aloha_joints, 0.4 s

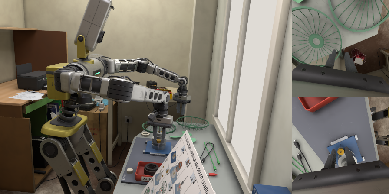R joints 92 28 -106 95 -90 75 165, 451 -100 84, 0 0 -100, -99 15 0, 28. L joints 91 48 -111 60 -79 73 -115, 540 404 73, 0 0 -100, -82 58 0, 28. Torso joints 391. Base. Camera 544 -1234 579, -14 96 -25, 99 16 4
[1.592, 0.838, -1.940, 1.039, -1.377, 1.274, -2.015, 0.25, 1.606, 0.497, -1.853, 1.661, -1.563, 1.301, 2.876, 0.25, 0.391, 0.000, 0.000, 0.000]

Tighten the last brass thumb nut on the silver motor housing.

[1.598, 0.838, -1.946, 1.041, -1.373, 1.274, -2.015, 0.25, 1.615, 0.495, -1.861, 1.662, -1.554, 1.298, 2.121, 0.25, 0.389, 0.000, 0.000, 0.000]
